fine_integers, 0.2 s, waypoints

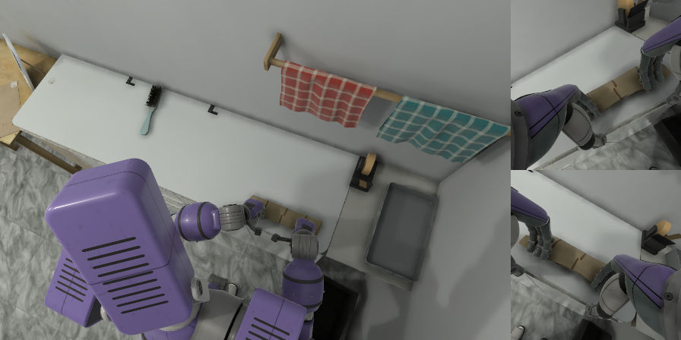R 333 -154 832, -26 14 -95, 96 -1 -27, 33, tips 15 23 124, 21 71 125, 4 71 125, -12 71 122. L 333 -15 832, -26 -14 -96, -97 1 26, 34, tips 15 -22 124, 21 -71 126, 4 -71 125, -13 -71 122. Base. Camera 144 -190 1965, 30 21 -93, 39 -92 -8
33265,-15404,83159,-20471,-19836,1351,3276,1471,2291,12445,2100,7073,12520,415,7060,12514,-1243,7138,12167,33342,-1514,83212,20298,-20097,-1293,3367,1511,-2213,12411,2133,-7054,12562,414,-7105,12518,-1257,-7146,12156,0,0,0

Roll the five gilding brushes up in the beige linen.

33721,-15412,83747,-20613,-20006,1100,3323,1506,2225,12494,2102,7104,12555,412,7061,12516,-1240,7121,12164,33895,-1498,83702,20409,-20252,-995,3395,1507,-2212,12407,2131,-7055,12564,412,-7102,12522,-1254,-7149,12153,0,0,-2
